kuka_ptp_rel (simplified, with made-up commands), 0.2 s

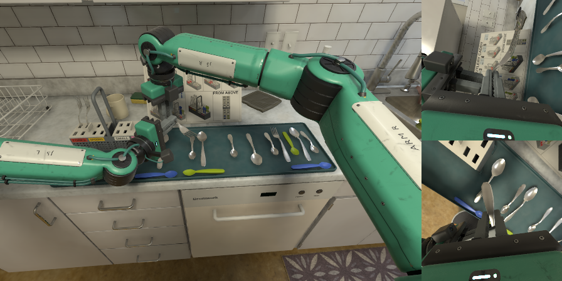R joints 100 1 -89 66 -83 90 19, 654 105 1101, 6 7 -100, 73 -68 0, 12. L joints 99 45 -119 124 -26 -53 -151, 631 85 1099, 87 -50 0, -1 -1 -100, 2. Torso joints 648. Base. Head -3 41. Camera 140 -3 1446, 75 -4 -66, -6 -100 0

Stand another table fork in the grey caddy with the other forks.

R: PTP_REL {A1 0.07, A2 -0.06, A3 -0.06, A4 0.01, A5 -0.01, A6 0.13, A7 0.06}
R: GRIP(30.3)
L: GRIP(0.0)
